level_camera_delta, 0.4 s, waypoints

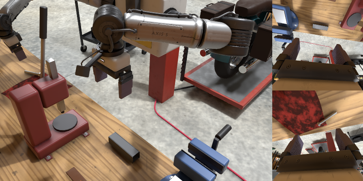R -582 599 1076, 14 98 12, -65 0 76, 94. L -64 401 551, 0 100 0, -69 0 72, 94. Base. Camera 775, 0 61 79, 100 0 0

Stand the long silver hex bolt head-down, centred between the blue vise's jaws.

R482540540501552497460 L500500500
